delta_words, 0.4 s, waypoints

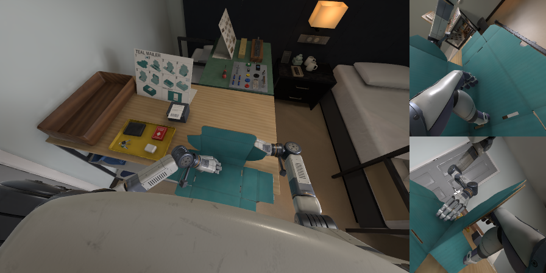R 183 630 319, -73 61 29, -67 -73 -16, 96, tips 15 -10 124, 21 102 126, 4 102 125, -12 100 122, -28 100 105. L 16 705 244, 3 98 18, -99 1 12, 80, tips 14 0 125, 20 -96 125, 4 -94 125, -12 -95 122, -27 -96 107. Base. Head 11 57. Camera 1602, 0 84 54, 100 0 0

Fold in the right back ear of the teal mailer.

R right 82 down 1 near 11 tipaway 0t500501500i500502500m500501500r500504500l500504498 L left 5 down 18 tipleft 1 close 1t501500500i502502501m500500500r500500500l500500500 B500500500
